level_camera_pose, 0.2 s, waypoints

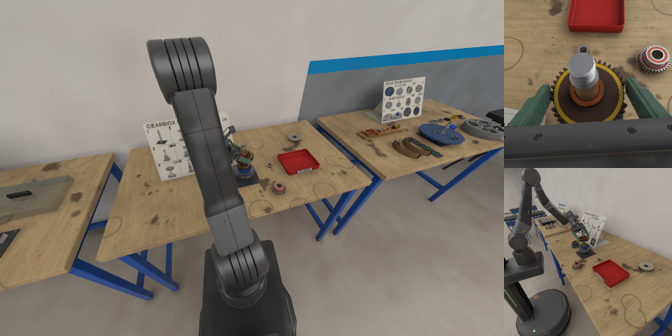R -41 531 627, 66 67 32, 44 0 -90, 93. Camera 688, 0 70 71, 100 0 0
R490633407566567532544500410093

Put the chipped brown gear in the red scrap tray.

R490623407567567532544500410083
